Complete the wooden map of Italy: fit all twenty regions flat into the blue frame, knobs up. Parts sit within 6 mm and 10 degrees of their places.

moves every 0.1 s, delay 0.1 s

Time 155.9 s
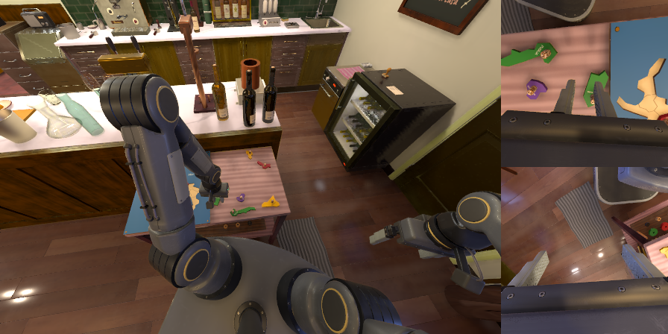C553 R600622274500600500404500528110e577540203 L468677331500600501400500505027e458542315

L528509484
L515511492
L505510496
L501506499
hold
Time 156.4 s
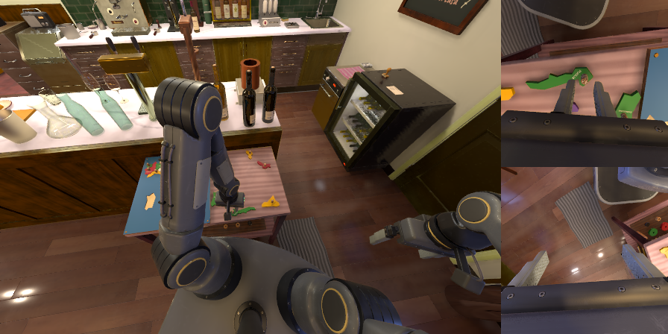C553 R600622274500600500404500528110e576540203 L481681324500600501400500506027e475545316

hold
hold
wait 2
L498500500
hold
hold
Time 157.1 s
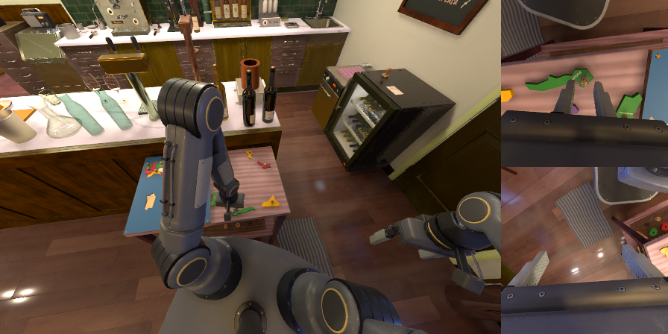C553 R600622274500600500404500528110e577540203 L481682324500600500400500506027e476545317

hold
L500502500
L500505500
L500508500
L499510499
L499509499
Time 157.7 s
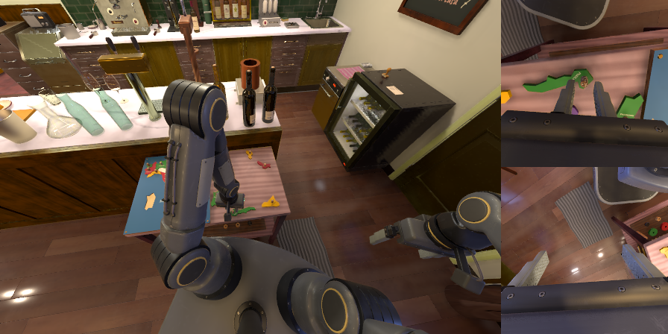C553 R600622274500600500404500528110e577540203 L481684324500600500400500506027e477547319

L499507500
L500504500
hold
hold
L499499499500500500479
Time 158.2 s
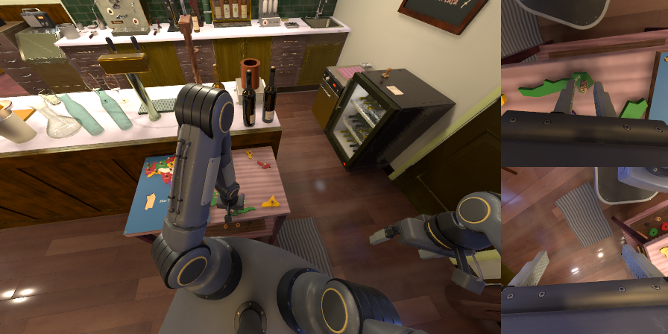C553 R600622274500600500404500528110e577540203 L481687324500600500400500506027e480550321

hold
hold
hold
hold
hold
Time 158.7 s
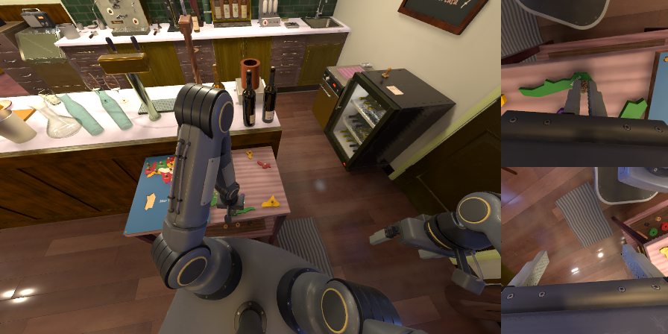C553 R600622274500600500404500528110e577540203 L481687324500600500400500506010e480550321

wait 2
L500493500
L499486500
L497478501500501500500
L491474504500503500500
L479477512500507500500
L465484521500512500500
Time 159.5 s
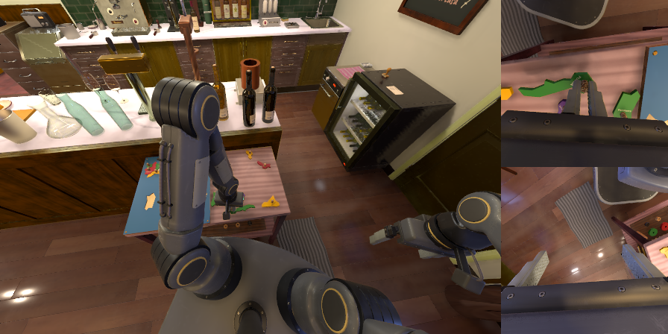C553 R600622274500600500404500528110e576540203 L480679325500600500400500508010e472544315

L451492530500517500500
L443497535500520500500
L439500537500521500500
L437500538500521500500
L437500537500521501500
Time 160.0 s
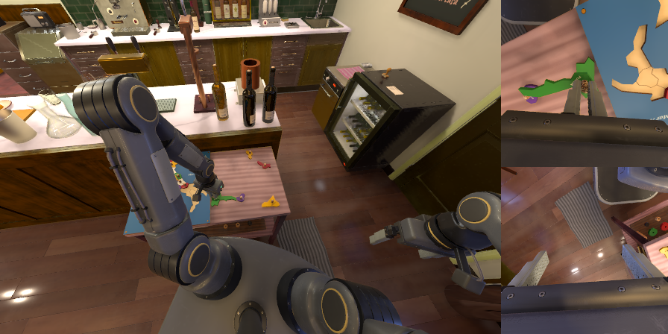C553 R600622274500600500404500528110e577540203 L456675339501600500407501537010e443544314

L440500535501521501500
L447501531501519500500
L456503526500516500500
L473509516500510500500
L486514508
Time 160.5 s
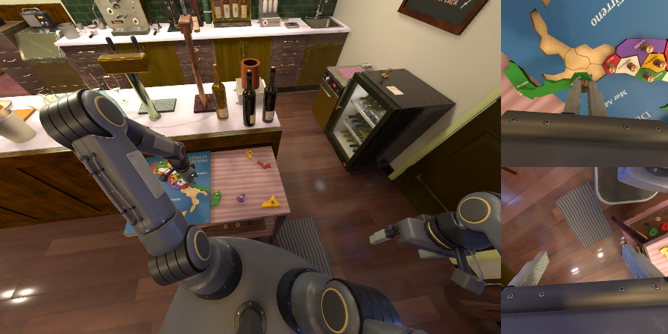C553 R600622274500600500404500528110e577540203 L428676356501600500424501565010e425551315

L495515502501502501500
L499512500
L501506500
L501502499
hold
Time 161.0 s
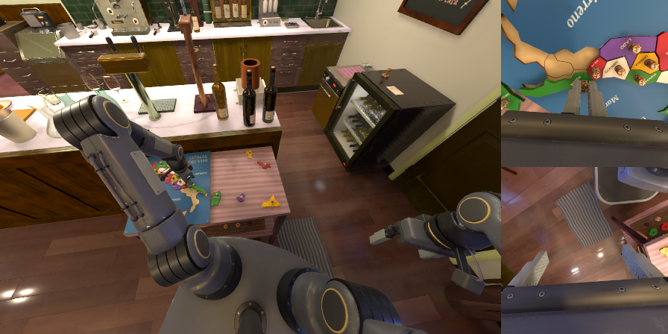C553 R600622274500600500404500528110e577540203 L424682359500600500428500569010e423556319

hold
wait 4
L501500499
L501501499
L501502499
L500503499
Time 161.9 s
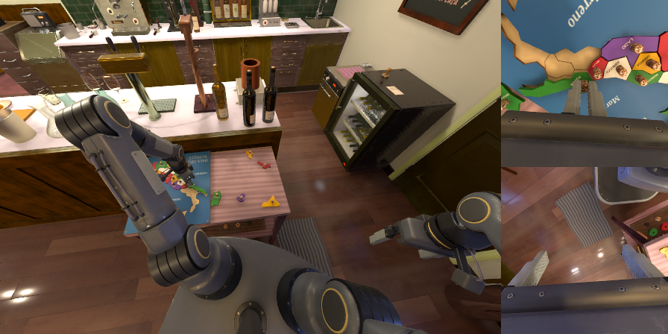C553 R600622274500600500404500528110e577540203 L425683359500600500428500569010e423556319

L499504499
L499504499500499500500
L500504500
L501503500500501500500
L502501500
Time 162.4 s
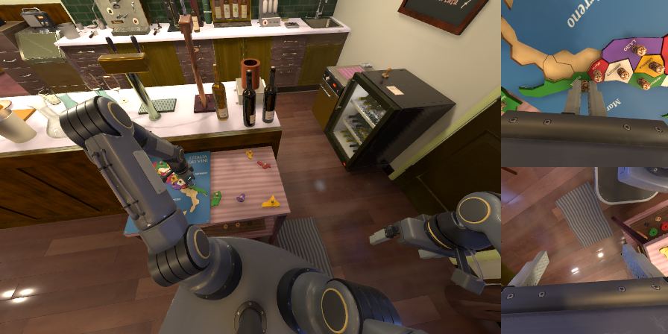C553 R600622274500600500404500528110e577540203 L425685359500600500427500568010e423557321

hold
hold
hold
L500500499500500499510
L500500499500501499509
hold
